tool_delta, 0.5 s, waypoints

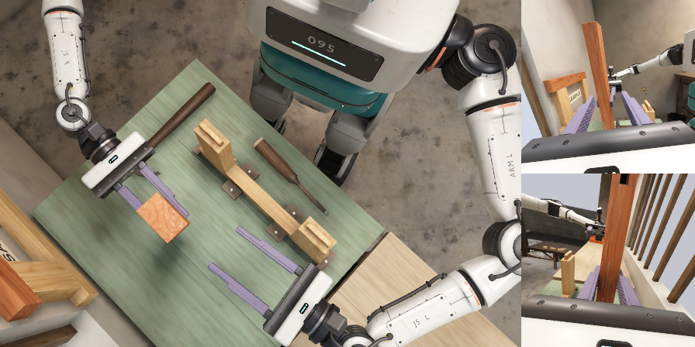R -157 804 83, 69 17 -70, -71 -3 -71, 36. L -50 745 27, -80 0 60, 60 -1 80, 64. Base. Camera 1144, 0 98 21, 100 0 0

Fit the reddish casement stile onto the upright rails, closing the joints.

R525484502502519503490 L501486541487500501500 B500500500
